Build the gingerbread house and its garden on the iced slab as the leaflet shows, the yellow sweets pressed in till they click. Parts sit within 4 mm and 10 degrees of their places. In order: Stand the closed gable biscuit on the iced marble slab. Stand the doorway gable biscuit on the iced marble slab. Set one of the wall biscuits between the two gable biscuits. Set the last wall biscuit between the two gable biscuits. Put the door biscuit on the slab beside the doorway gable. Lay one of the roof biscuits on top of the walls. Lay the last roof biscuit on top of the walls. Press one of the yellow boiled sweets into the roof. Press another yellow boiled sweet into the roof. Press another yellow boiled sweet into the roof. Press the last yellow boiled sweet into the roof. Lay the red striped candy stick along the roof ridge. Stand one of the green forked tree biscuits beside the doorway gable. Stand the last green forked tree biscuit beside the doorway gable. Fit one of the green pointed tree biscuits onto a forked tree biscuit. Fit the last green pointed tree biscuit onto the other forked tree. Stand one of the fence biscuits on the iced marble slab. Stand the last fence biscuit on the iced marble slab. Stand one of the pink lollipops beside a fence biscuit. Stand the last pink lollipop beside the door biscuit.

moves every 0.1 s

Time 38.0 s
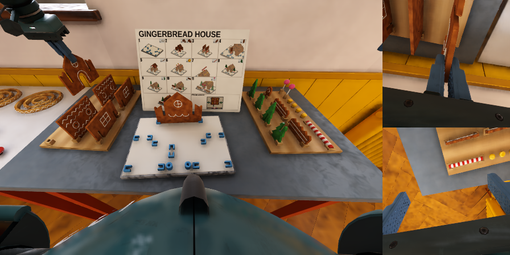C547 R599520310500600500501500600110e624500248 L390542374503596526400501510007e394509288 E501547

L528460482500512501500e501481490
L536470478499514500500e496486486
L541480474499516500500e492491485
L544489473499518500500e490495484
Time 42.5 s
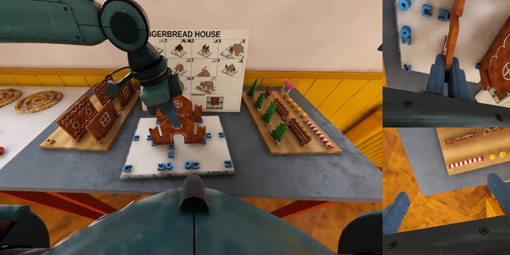C547 R599520310500600500501500600110e624500248 L491561313528596501493501600007e404504293 E501547

L500500500500500500512
hold
hold
hold
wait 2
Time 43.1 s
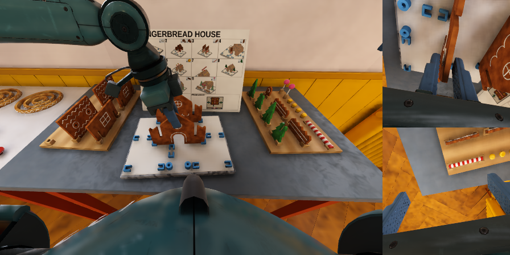C547 R599520310500600500501500600110e624500248 L491561313528596501493501600019e404504293 E501547

L497490500
L494479500
L493473500e495490490
L491473502500498500500
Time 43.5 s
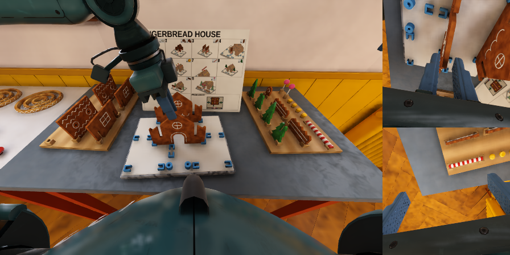C547 R599520310500600500501500600110e624500248 L488552313528596502493500600019e402502291 E501547

L485481511499493501500
L479492521498487502500
L476501526497483503500
L475504527497482503500
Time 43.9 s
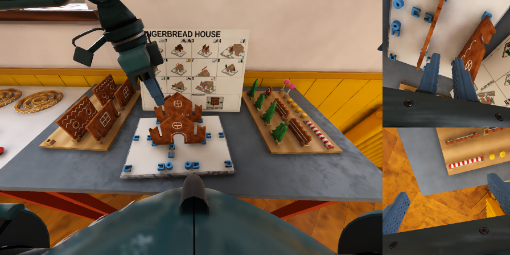C547 R599520310500600500501500600110e624500248 L479549322524597503473504596019e399501288 E501547

L474505527497482503500e495501497
L474506527498482503500e496500497
L475506527498482503500e497502499
L475505527498482503500e499502500
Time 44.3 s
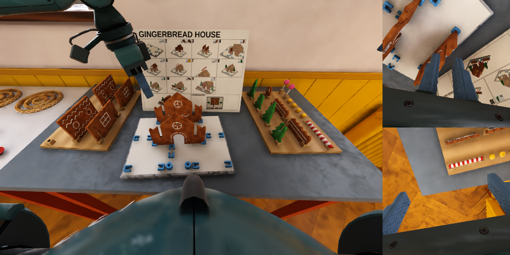C547 R599520310500600500501500600110e624500248 L467552334519598505447506585019e397503287 E501547

L474505527498482503500e500502501
L474505527498482503500e501502502
L474506527498483503500e502503504
L475506527498483503500e504502505
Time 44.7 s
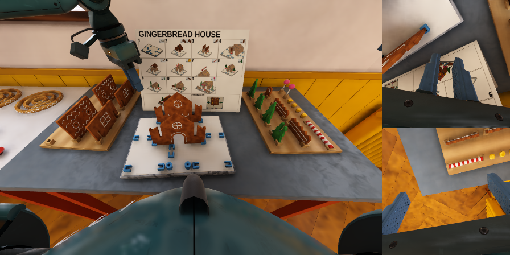C547 R599520310500600500501500600110e624500248 L455554346513599505426506567019e397504288 E501547

L475505527498482503500e505502505
L475505526498482503500e506502506
L474505526498482503500e508503508
L474505527498482503500e509503509
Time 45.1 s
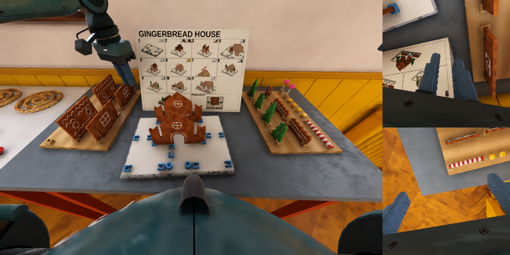C547 R599520310500600500501500600110e624500248 L444557358508600504410505544019e400505291 E501547

L475505527498482502500e511504511
L475506526498483502500e513505512
L475506526498483503500
L476506525498483503500
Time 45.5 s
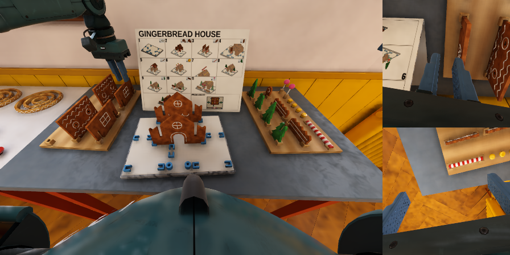C547 R599520310500600500501500600110e624500248 L432559369503600501402503518019e406507297 E501547

L479509521498486503500
L485511516499489502500
L492507508500494501500
hold
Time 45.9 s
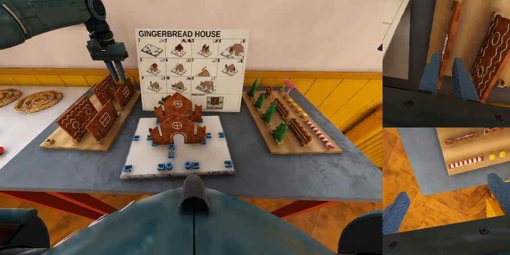C547 R599520310500600500501500600110e624500248 L427563375501600500400501504019e411511301 E501547

hold
L500500500
L500502500
L500511500
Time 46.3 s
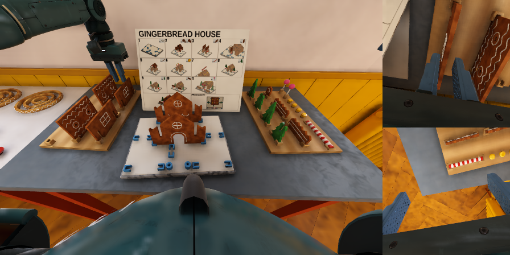C547 R599520310500600500501500600110e624500248 L427564375501600500400501505019e411511301 E501547

L500520500500500500491
L500524500
L500521500
L500512500
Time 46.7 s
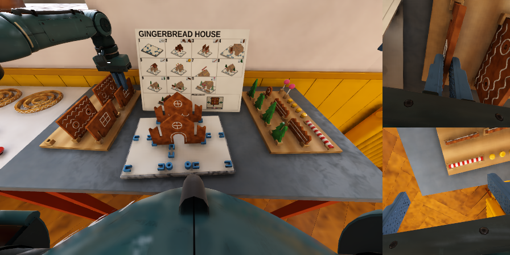C547 R599520310500600500501500600110e624500248 L427573375501600500400501504010e409515302 E501547

hold
hold
L500500500
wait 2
L500500500500500500497
hold
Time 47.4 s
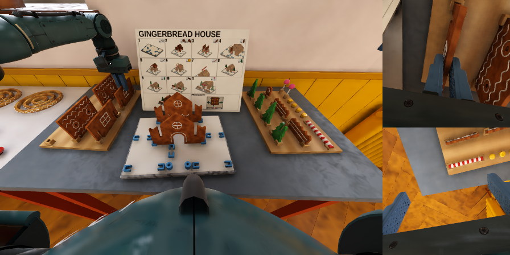C547 R599520310500600500501500600110e624500248 L427573375501600500400501504008e409516302 E501547

hold
hold
L500495500e502494499
L500487500
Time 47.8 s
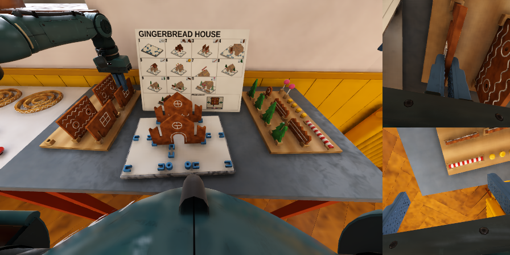C547 R599520310500600500501500600110e624500248 L427573374501600500400501504007e409515301 E501547

L501479500
L501474499
L503466497
L507458493
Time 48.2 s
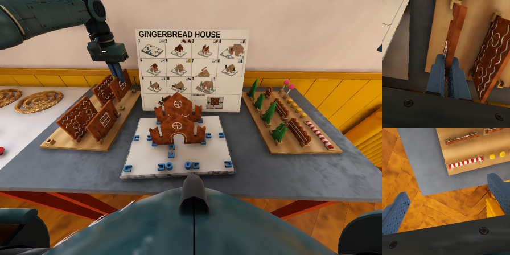C547 R599520310500600500501500600110e624500248 L427562374501600500400501504007e411510301 E501547

L513457487500499501500e505477490
L520462479500498501500
L526470473500498500500
L530480469500498499500
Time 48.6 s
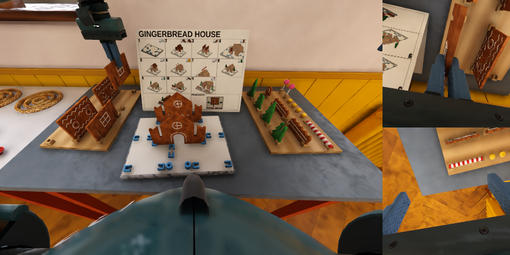C547 R599520310500600500501500600110e624500248 L436544366500600501400500503007e411501296 E501547

L533489466500498500500
L535496464500498500500e494486486
L536500464499498500500e497487488
L535501464499498499500e499489491
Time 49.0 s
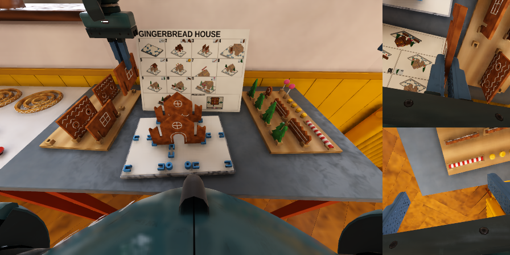C547 R599520310500600500501500600110e624500249 L451541350500600501400500500007e408494289 E501547

L536501464500498499500e501490492
L536502464500497499500e504490494
L535503465499497500500e507489495
L535504465499498500500e510489496
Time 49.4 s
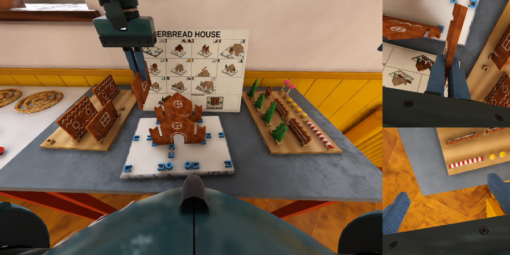C547 R599520310500600500501500600110e624500248 L467542335500600501400500496007e410490286 E501547

L530509470
L520515479500499499500
L510515489
L504508496
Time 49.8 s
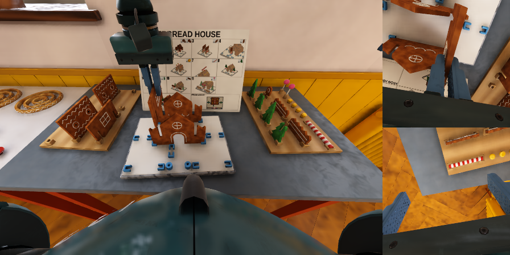C547 R599520310500600500501500600110e624500248 L477547325501600501400501494007e412488286 E501547

hold
hold
hold
L499502501499500500500
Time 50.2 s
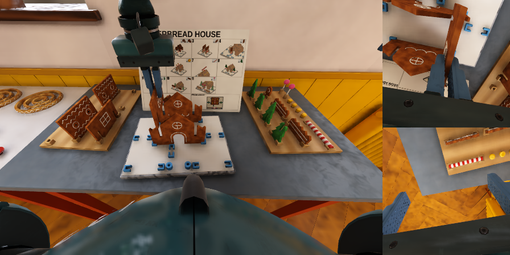C547 R599520310500600500501500600110e624500248 L477548325501600501400501494007e412488287 E501547

L499504501
L499505500499500500500
L500506500
L500507500
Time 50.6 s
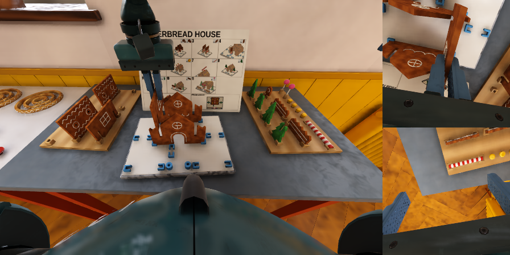C547 R599520310500600500501500600110e624500248 L477550325501600499400501494007e412489287 E501547

L500508500
L500510500
L500512500
L499513500e500501501
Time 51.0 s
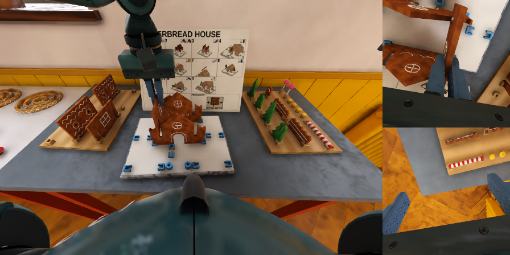C547 R599520310500600500501500600110e624500248 L477555325501600499400501494007e412491289 E501547

L499514500
L500513500
L500512500
L500509499
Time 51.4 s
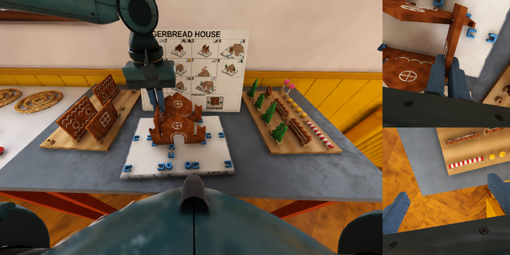C547 R599520310500600500501500600110e624500248 L477561325501600499400501494007e412492290 E501547

L500507500
L500507500
L500509500
L500511500
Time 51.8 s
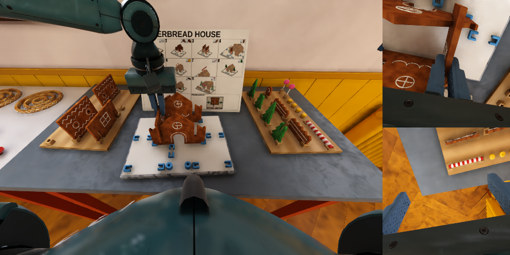C547 R599520310500600500501500600110e624500248 L477564325501600499400501494007e412493291 E501547

L500512500
L500512500
L500512500
L500510500
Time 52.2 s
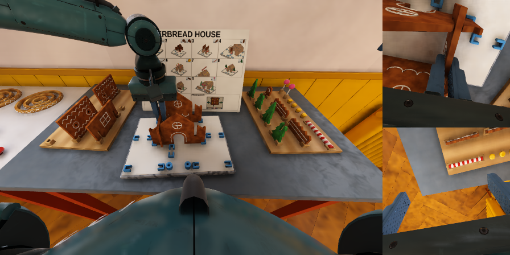C547 R599520310500600500501500600110e624500248 L477570325501600499400501494007e412495292 E501547

L500507500
L500504500
L500503500e501498499
hold
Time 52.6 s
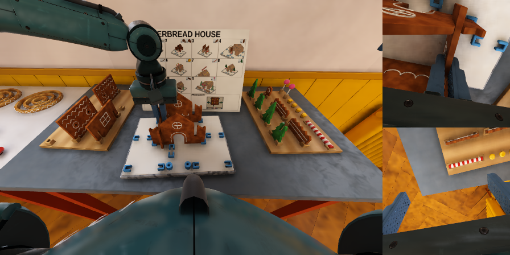C547 R599520310500600500501500600110e624500248 L477572325501600500400501494007e412496293 E501547

hold
L500500500500500500512
hold
hold
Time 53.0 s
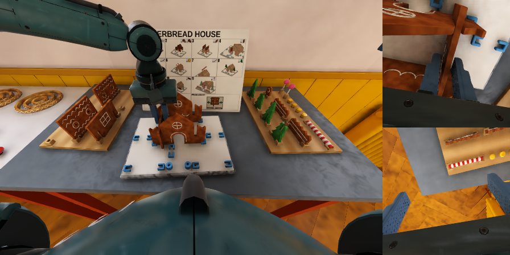C547 R599520310500600500501500600110e624500248 L477572325501600500400501494019e412495293 E501547

hold
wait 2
L500490500
L500479500
L497470500
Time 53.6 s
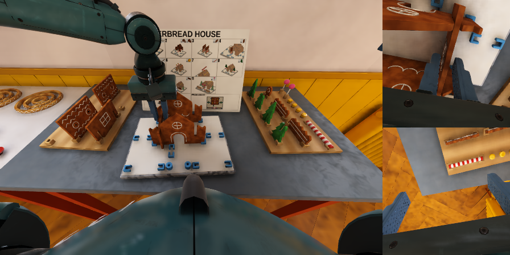C547 R599520310500600500501500600110e624500248 L477567325501600500400501494019e412494292 E501547

L492467501
L476474503500501500500e482495485
L460484504500503500500e471502481
L451495505500503500500e466510481
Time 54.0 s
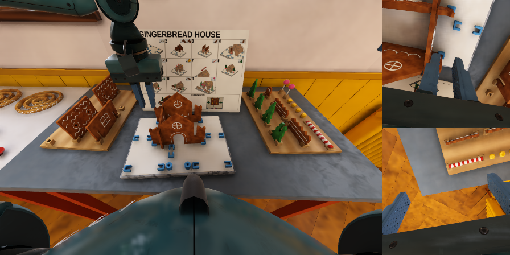C547 R599520310500600500501500600110e624500248 L466556326501600500400501496019e404493285 E501547

L449503506500503500500e466515482
L449507507500503500500e468517482
L449507506500503501500
L449506506500503501500
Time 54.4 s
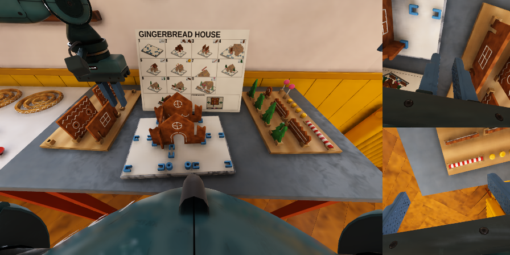C547 R599520310500600500501500600110e624500248 L444558328501600500400501501019e389500276 E501547

L451507506500503501500
L461510505500502500500
L473512503500502500500e486519492
L485508502500501501500
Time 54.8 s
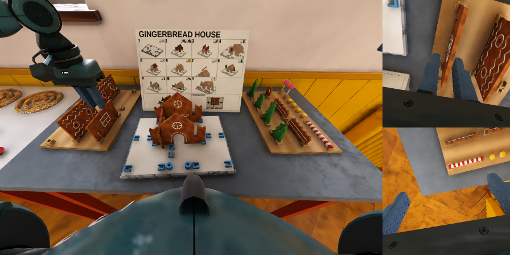C547 R599520310500600500501500600110e624500248 L426563330502600500400502504019e380509270 E501547

hold
hold
hold
hold
hold
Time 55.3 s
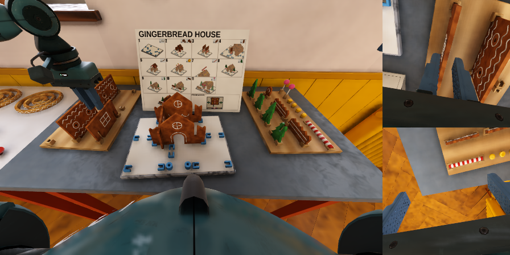C547 R599520310500600500501500600110e624500248 L425563331501600500400501504019e380510270 E501547

L501510500
L500520501
L499523501
L500521500
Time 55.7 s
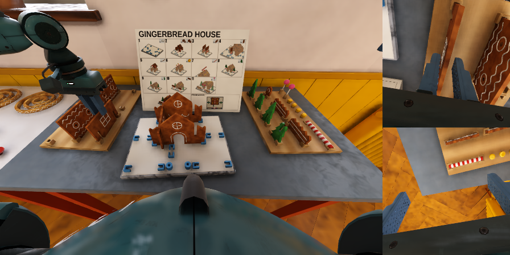C547 R599520310500600500501500600110e624500248 L425570331501600500400501504019e379513271 E501547

L501512499
L500504500
hold
L500500500
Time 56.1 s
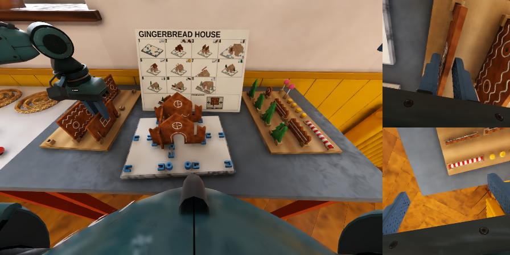C547 R599520310500600500501500600110e624500248 L425573331501600500400501504019e379514271 E501547

L500500500501500500489
hold
L500499500500500500500
hold
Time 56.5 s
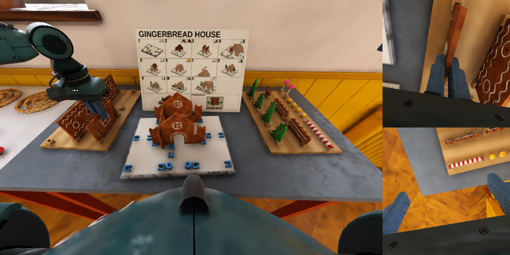C547 R599520310500600500501500600110e624500248 L425573331501600501400501504007e379514271 E501547

L500498500
L500491500
L501483500
L504476500
